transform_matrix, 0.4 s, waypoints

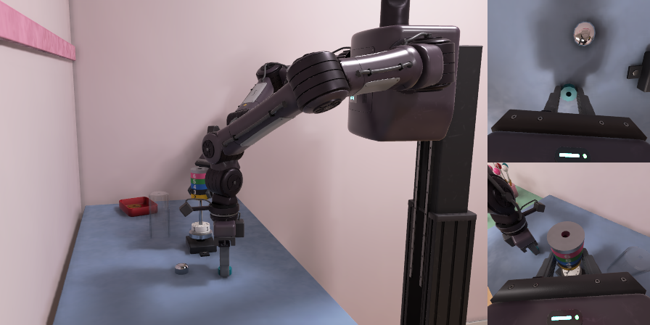R 548 -22 154, 50 65 -58, 79 -61 0, 47. L 500 155 15, 0 0 -100, -6 -100 0, 31. Base. Camera 577 1167 452, -12 -98 -18, -99 12 1
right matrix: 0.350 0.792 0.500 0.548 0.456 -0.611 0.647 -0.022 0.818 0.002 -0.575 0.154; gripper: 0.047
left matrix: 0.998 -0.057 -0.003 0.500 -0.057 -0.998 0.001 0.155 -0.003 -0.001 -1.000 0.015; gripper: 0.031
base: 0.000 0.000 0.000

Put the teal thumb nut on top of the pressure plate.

right matrix: 0.349 0.792 0.501 0.548 0.456 -0.611 0.648 -0.022 0.819 0.002 -0.574 0.141; gripper: 0.038
left matrix: 0.998 -0.058 -0.003 0.500 -0.058 -0.998 0.001 0.155 -0.003 -0.001 -1.000 0.015; gripper: 0.001
